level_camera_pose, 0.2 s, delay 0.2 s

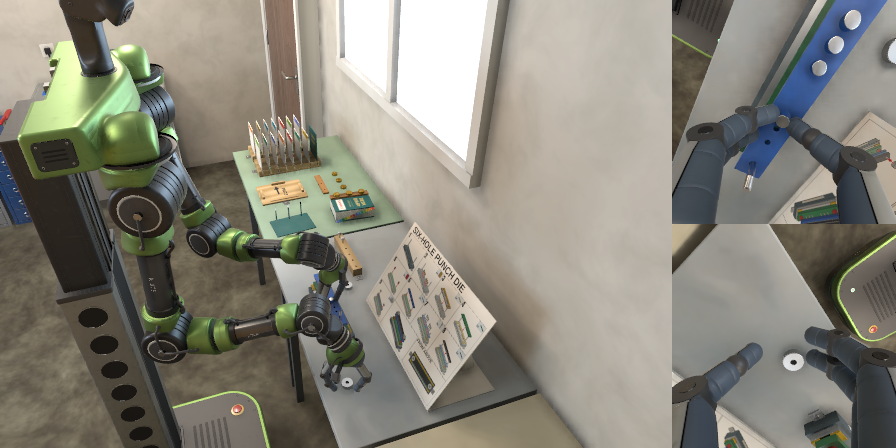R -1 1043 803, 0 100 0, -97 0 23, 38, tips 0 -28 145, 12 27 146, -12 27 146. L -33 1022 1083, -3 100 3, 72 0 70, 15, tips 0 11 145, 12 -12 145, -12 -30 147. Base. Camera 1935, -1 57 82, 100 2 0
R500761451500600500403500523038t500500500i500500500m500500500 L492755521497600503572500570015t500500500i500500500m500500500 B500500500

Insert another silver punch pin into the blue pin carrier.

L492756521493600502571504570000t500497499i500504499m500501500
